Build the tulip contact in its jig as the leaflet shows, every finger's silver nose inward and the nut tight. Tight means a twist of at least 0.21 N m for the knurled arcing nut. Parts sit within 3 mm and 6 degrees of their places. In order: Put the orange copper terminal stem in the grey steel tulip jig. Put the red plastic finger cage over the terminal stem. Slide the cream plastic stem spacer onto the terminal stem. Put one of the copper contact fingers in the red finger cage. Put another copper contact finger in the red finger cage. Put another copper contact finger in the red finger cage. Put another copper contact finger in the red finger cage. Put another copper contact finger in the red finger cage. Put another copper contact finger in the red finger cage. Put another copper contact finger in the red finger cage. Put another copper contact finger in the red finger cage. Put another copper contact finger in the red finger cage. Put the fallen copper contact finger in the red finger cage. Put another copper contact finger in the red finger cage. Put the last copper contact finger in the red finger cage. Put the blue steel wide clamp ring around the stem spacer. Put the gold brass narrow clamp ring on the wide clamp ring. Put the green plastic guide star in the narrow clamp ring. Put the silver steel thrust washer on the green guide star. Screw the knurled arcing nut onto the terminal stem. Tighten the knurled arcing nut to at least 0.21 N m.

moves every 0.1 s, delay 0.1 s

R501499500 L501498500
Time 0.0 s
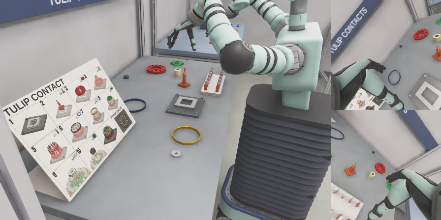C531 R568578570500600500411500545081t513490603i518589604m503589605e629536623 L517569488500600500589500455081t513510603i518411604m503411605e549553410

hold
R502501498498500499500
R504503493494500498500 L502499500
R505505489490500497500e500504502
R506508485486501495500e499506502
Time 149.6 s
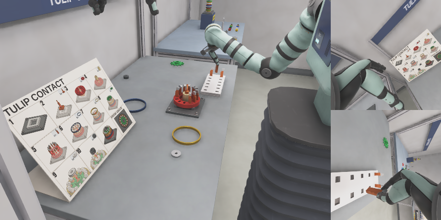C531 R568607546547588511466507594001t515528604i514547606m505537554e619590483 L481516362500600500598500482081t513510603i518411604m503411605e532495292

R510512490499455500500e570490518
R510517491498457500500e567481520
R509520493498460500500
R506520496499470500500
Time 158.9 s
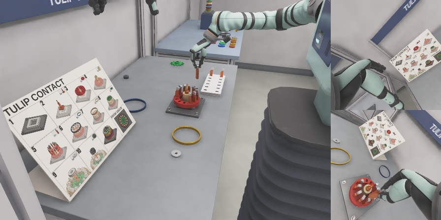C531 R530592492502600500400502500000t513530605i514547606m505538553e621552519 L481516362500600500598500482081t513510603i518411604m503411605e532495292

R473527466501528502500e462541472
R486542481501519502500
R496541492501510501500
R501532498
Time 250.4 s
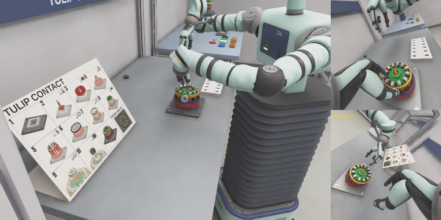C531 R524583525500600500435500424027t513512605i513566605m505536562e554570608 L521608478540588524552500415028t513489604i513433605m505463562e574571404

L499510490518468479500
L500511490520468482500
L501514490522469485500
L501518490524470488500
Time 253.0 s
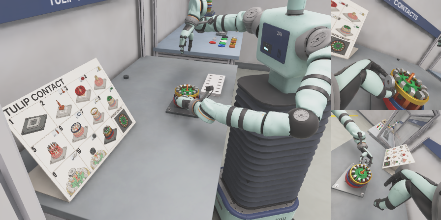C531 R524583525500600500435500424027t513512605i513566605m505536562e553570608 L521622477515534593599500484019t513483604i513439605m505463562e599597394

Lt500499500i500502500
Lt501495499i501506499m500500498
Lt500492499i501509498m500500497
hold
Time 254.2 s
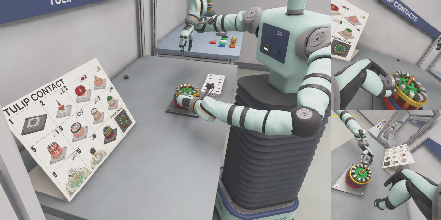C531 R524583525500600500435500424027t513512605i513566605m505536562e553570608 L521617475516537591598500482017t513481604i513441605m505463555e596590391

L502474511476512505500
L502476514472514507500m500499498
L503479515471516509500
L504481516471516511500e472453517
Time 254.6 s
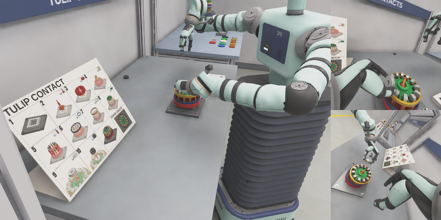C531 R524583525500600500435500424027t513512605i513566605m505536562e553570608 L521608479527569567593499463017t513481604i513441605m505463553e584567392

L504484517472515513500e475457520
L505487517473515514500
L506490518474515515500
L506493518475515517500
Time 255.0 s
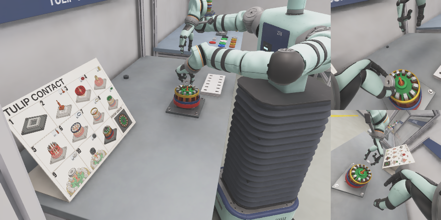C531 R524583525500600500435500424027t513512605i513566605m505536562e554570608 L523603485521594526582498443017t513481604i513441605m505462552e574550401

L506497517476516518500
L507500516477516519500
L508505514479515520500
L507509511482513519500
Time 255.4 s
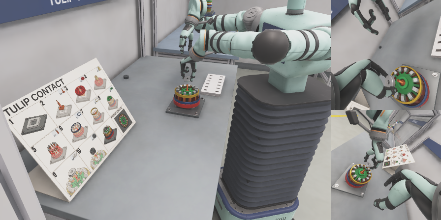C531 R524583525500600500435500424027t513512605i513566605m505536562e554570608 L524604491494599489567496426017t513481604i513441605m505462552e568544412

L505511507488509514500
L503510503493506509500
L502506500
L502502499499501502500
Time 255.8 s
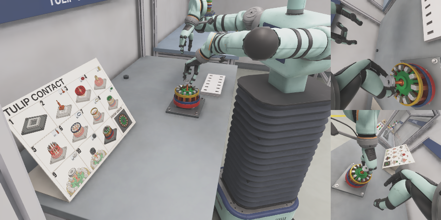C531 R524583525500600500435500424027t513512605i513566605m505536562e554570608 L525608493473593475558495419017t513481604i513441605m505462552e566546415

hold
L502499500
hold
hold
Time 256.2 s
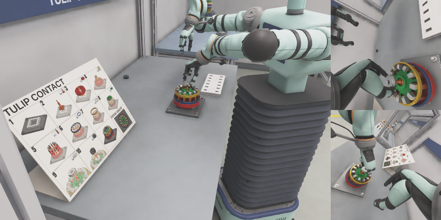C531 R524583525500600500435500424027t513512605i513566605m505536562e554570608 L525609493472593475558496419017t513481604i513441605m505462552e566546416

hold
hold
hold
L502498498
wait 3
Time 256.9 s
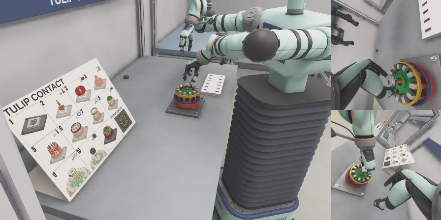C531 R524583525500600500435500424027t513512605i513566605m505536562e554570608 L525609493472593475558496419017t513481604i513441605m505462552e566546415

L501500499500500499500
L501502499502500497500
L501503499503500497500
L501504499
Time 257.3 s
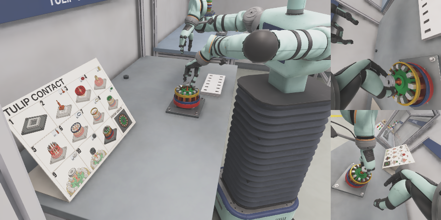C531 R524583525500600500435500424027t513512605i513566605m505536562e554570608 L525610493475594477558496418017t513481604i513441605m505462552e566547414

L501504499
L501504499
L501504499
L501504499
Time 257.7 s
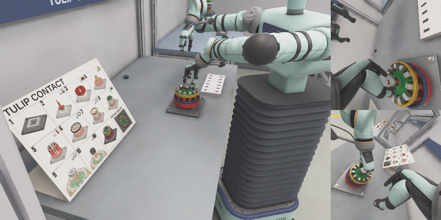C531 R524583525500600500435500424027t513512605i513566605m505536562e554570608 L525613493475594477558496418017t513481604i513441605m505462552e566549414

L501505500
L501505500
L502504499
L502503499
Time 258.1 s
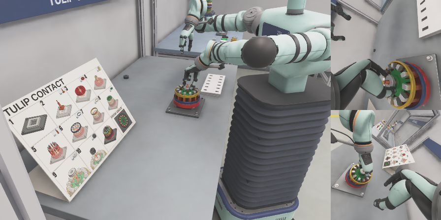C531 R524583525500600500435500424027t513512605i513566605m505536562e554570608 L525615493475594477558496419017t513481604i513441605m505462552e566551415

L501502500
hold
L502499499
hold
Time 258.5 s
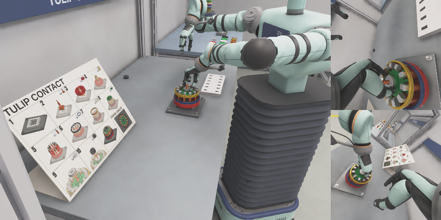C531 R524583525500600500435500424027t513512605i513566605m505536562e554570608 L525616493475594477558496418017t513481604i513441605m505462552e566552415

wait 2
Lt500496499i501505499
Lt500499500i500500501
Lt500501500i500499500
Lt500502500i500498500
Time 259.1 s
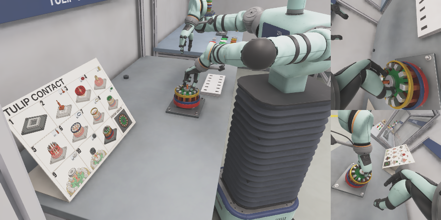C531 R524583525500600500435500424027t513512605i513566605m505536562e554570608 L525616493475594477558496418019t513482604i513439606m505462552e566552415

Lt500502500i500498499
Lt500503500i500497500
Lt500503500i500496500
Lt500503500m500501503
Lm500501506
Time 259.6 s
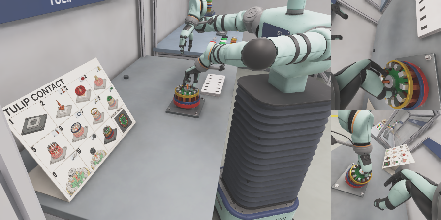C531 R524583525500600500435500424027t513512605i513566605m505536562e554570608 L525616493475594477558496418024t513485604i513435606m505462552e566552415

Lm500501506
hold
hold
L501492500
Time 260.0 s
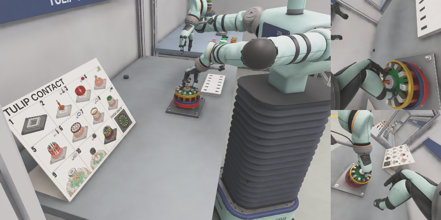C531 R524583525500600500435500424027t513512605i513566605m505536562e554570608 L525616493475594477558496418025t513486604i513434606m505464559e566552415

L501481500
L502473496502497498500m500500502
L504469489506491494500m500500503
L508476477511485490500
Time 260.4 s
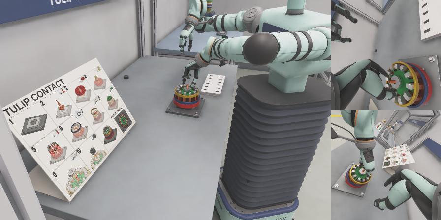C531 R524583525500600500435500424027t513512605i513566605m505536562e554570608 L526608492478595479561496421025t513487604i513434606m505464560e568545412

L514493463515480488500m500500502
L515503460515481489500
L513504466511486492500
L509502479506492496500
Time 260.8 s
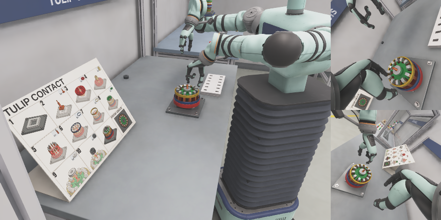C531 R524583525500600500435500424027t513512605i513566605m505536562e554570608 L531605478498600496579500439025t513487604i513434606m505464562e579546396

L504500493
hold
L501499501
hold
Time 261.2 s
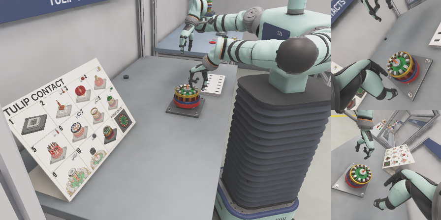C531 R524583525500600500435500424027t513512605i513566605m505536562e554570608 L532606474500600499582500443025t513487604i513434606m505464562e581546394

B502503503
B508511510
B515522521
B521533531
